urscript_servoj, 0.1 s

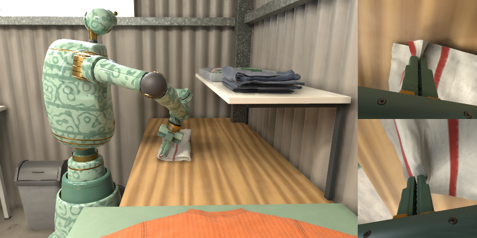R joints 88 42 -114 101 -104 79 -42, 378 -197 790, -35 11 -93, 89 -27 -37, 2. L joints 67 27 -69 67 115 -128 -25, 502 232 796, -33 9 -94, 90 -28 -34, 2. Torso joints 304. Base. Camera 225 -1365 1229, 18 96 -23, 98 -19 0
servoj([1.5392, 0.7367, -1.9884, 1.7603, -1.8162, 1.3816, -0.7273]) # right
rq_move(250) # right
servoj([1.1612, 0.4718, -1.2056, 1.1630, 2.0062, -2.2336, -0.4386]) # left
rq_move(250) # left
set_torso([0.304])
set_base([0.000, 0.000, 0.0000])

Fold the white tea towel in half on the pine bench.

servoj([1.5230, 0.7247, -1.9893, 1.7243, -1.8062, 1.3776, -0.7511]) # right
rq_move(242) # right
servoj([1.1577, 0.4253, -1.2025, 1.0690, 1.9758, -2.2223, -0.4903]) # left
rq_move(255) # left
set_base([0.000, 0.000, -0.0001])
